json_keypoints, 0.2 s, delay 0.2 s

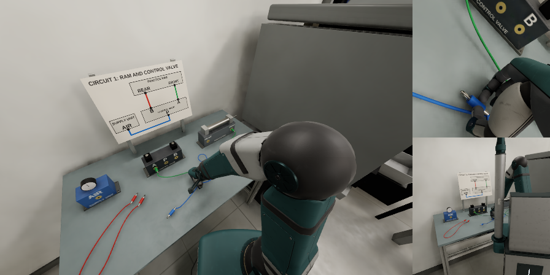R 362 229 1, -12 -11 -99, 79 59 -16, 2, tips 18 34 106, 18 57 108, 6 43 71. Base. Camera 22 175 658, 72 1 -69, 2 -100 0
{"arm": {"points": [376.4, 242.1, 119.1, 353.6, 222.3, 2.4, 370.7, 235.1, -1.1], "thumb": [18.2, 33.6, 106.4], "index": [18.4, 57.1, 107.7], "middle": [6.3, 43.4, 71.2]}, "base": [0.0, 0.0, 0.000]}

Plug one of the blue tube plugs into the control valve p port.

{"arm": {"points": [376.5, 242.1, 132.3, 354.2, 223.1, 15.5, 370.0, 234.9, 12.2], "thumb": [18.4, 40.0, 103.3], "index": [19.6, 49.2, 104.8], "middle": [6.4, 43.5, 66.7]}, "base": [0.2, 0.0, -0.001]}
